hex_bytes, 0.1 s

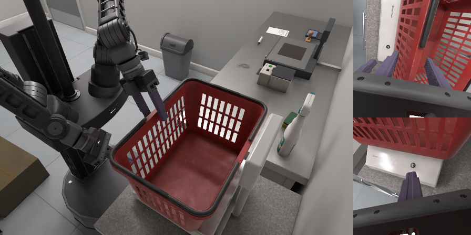R -168 694 473, 74 67 -3, -5 0 -100, 0. L -65 521 526, 38 88 -28, 74 -48 -48, 60. Camera 807, 0 71 71, 100 0 0

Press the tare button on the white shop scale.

800800800800800800FFD7EB7D37287BE7B480473E
